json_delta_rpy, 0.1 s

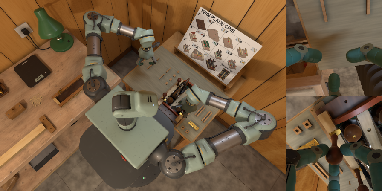R 358 -101 132, 0 0 -100, 87 49 0, 21, tips 0 -18 146, 16 9 146, -16 9 146. L 427 287 150, 0 0 -100, 34 -94 0, 40, tips 0 28 133, 24 -14 132, -24 -14 133. Base. Camera -53 -159 1153, 28 27 -92, 70 -72 0

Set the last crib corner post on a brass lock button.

{"right": {"position": {"x": 0.0, "y": 0.0, "z": -1.8}, "grip": 0.04}}
